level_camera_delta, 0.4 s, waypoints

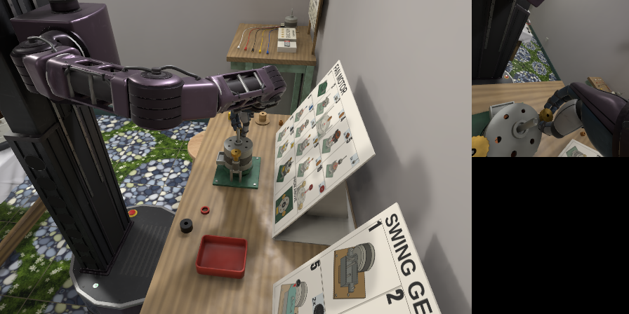R 15 467 693, -1 100 0, -47 0 88, 21, tips 13 23 105, 20 56 105, 5 56 106, -8 34 55, -18 33 50. Base. Camera 578, 0 63 78, 100 0 0

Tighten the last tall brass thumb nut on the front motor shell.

R500500499499579499481t502517494i499493498m500492497r500500497l501500498 B500500500
